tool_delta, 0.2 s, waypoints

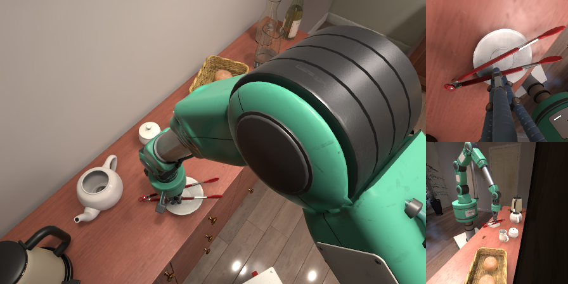R -72 892 362, 8 100 1, 82 -7 56, 9. Camera 930, 5 83 56, 100 -6 0

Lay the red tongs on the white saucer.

R499500504500500500497
